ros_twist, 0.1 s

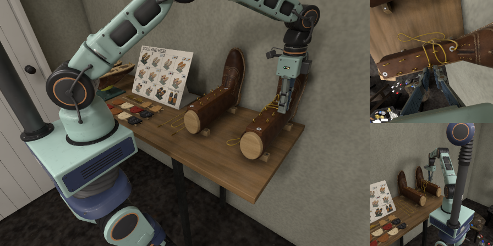R 547 -370 162, 1 0 -100, 100 1 1, 16. Base. Camera -147 -558 534, 60 59 -54, 66 -75 -8

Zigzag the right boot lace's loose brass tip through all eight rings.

twist: {linear: {x: 0.000, y: 0.000, z: 0.000}, angular: {x: 0.00, y: 0.00, z: 0.00}}
gripper: {position: 0.016}
cmd_vel: {linear: {x: 0.000, y: 0.000}, angular: {z: 0.00}}
